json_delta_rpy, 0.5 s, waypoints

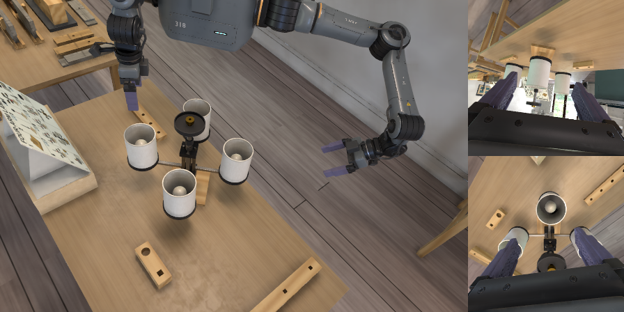R 371 -127 477, 0 1 -100, -96 -27 0, 94. L 312 499 310, 7 -78 -62, 100 9 0, 94. Base. Camera 1064 212 1145, -63 -2 -77, -18 98 12

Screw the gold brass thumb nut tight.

{"done": true}
